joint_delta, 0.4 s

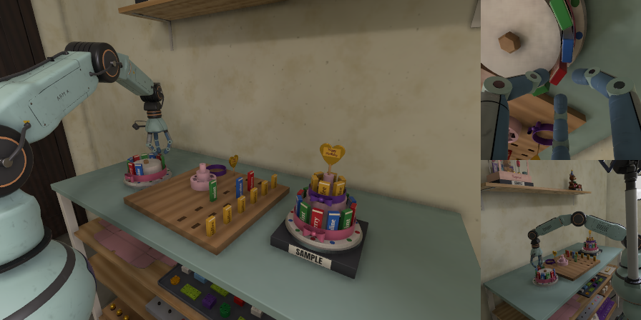R joints -28 55 54 -5 68 27, 582 303 960, -1 -5 -100, 100 5 -1, 31, tips 0 -24 147, 20 12 147, -20 11 146. Torso joints 311. Base. Camera -73 -555 1286, 79 51 -34, 55 -84 0

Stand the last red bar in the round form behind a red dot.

R563429600507464296502t500499500i501501500m499501500
